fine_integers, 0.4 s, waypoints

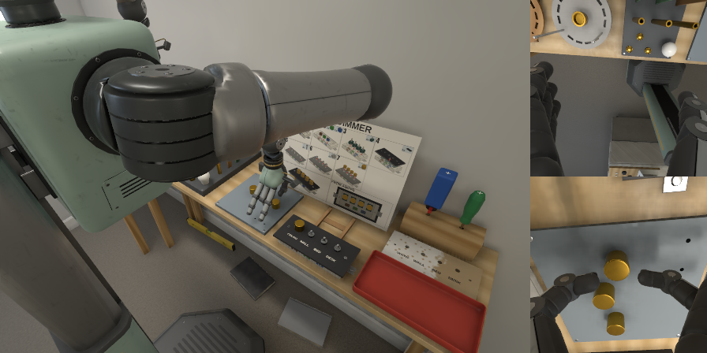R 449 -62 32, 0 0 -100, -100 0 0, 37, tips 0 -28 128, 23 100 132, 0 27 131, -23 102 129. L 389 388 349, 0 0 -100, 0 -100 0, 126, tips 0 76 145, 23 -74 147, 0 -74 147, -23 -74 147. Base. Camera -64 -496 654, 58 54 -61, 64 -77 -6
44928,-6221,3240,22231,-22167,-52,3696,0,-2814,12843,2303,9999,13152,0,2652,13050,-2303,10250,12905,38874,38820,34901,31396,-1,-26,12610,0,7575,14486,2303,-7408,14653,0,-7408,14653,-2303,-7408,14653,0,0,0

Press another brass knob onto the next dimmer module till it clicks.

45209,-6247,840,22238,-22175,22,3689,0,-2804,12854,2303,10390,12763,0,2670,13019,-2303,10119,12985,38892,38749,34924,31408,-6,-9,12610,0,7575,14485,2303,-7410,14652,0,-7410,14652,-2303,-7410,14652,-9,-13,-6
